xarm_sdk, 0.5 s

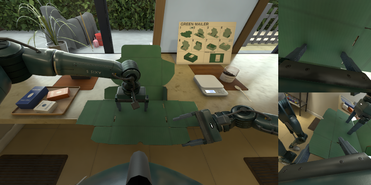R 331 -162 935, -1 89 -45, 78 29 56, 85. L 447 30 936, 8 0 -100, 2 100 0, 109. Base. Head 0 42. Camera 112 0 1336, 75 0 -67, 0 -100 0
right.set_servo_cartesian([331.0, -161.6, 934.9, 128.5, -44.3, 151.7])
right.set_gripper_position(659)
left.set_servo_cartesian([446.6, 30.0, 935.7, 179.9, 4.5, 179.1])
left.set_gripper_position(843)
base.move(0.0, 0.0, 0.0)
head.move(0.0, 41.9)

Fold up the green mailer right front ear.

right.set_servo_cartesian([329.5, -124.9, 944.0, 123.6, -46.8, 153.1])
right.set_gripper_position(453)
left.set_servo_cartesian([441.6, 29.1, 923.6, 179.6, 3.4, 179.0])
left.set_gripper_position(850)
base.move(0.1, 0.1, 0.0)
